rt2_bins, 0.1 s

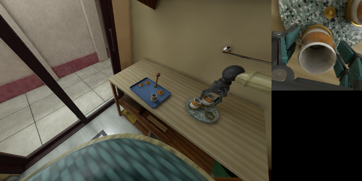R 768 -146 75, 0 0 -100, 0 100 0, 79. Camera 116 46 603, 56 41 -72, 59 -81 0

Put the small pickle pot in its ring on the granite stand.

0 128 128 132 128 128 128 75
